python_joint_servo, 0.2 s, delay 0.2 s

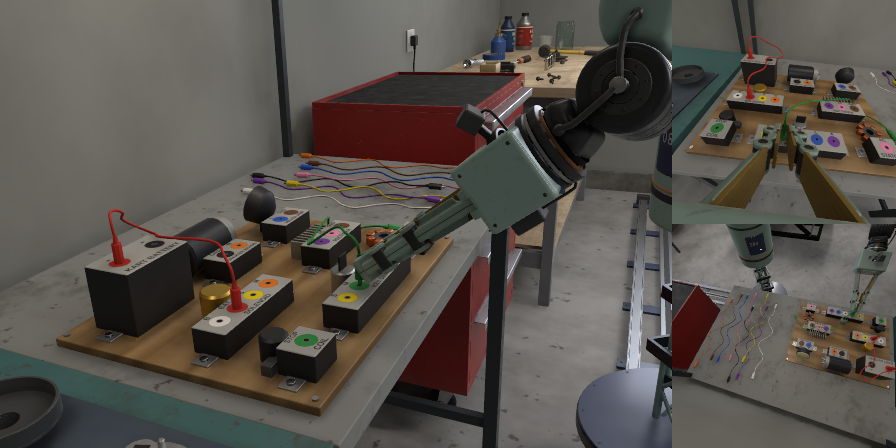R joints -40 59 104 -91 49 161, 831 339 84, 64 -45 -62, -60 -80 -4, 11. Torso joints 260. Base. Camera 1008 1030 397, -17 -92 -34, -98 20 -5
arm.servo_j([-0.699, 1.036, 1.807, -1.583, 0.859, 2.805])
arm.gripper.move(0.011)
torso.move(0.260)
base.move(0.000, 0.000, 0.000)

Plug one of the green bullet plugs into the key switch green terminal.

arm.servo_j([-0.698, 1.049, 1.802, -1.592, 0.860, 2.816])
arm.gripper.move(0.001)
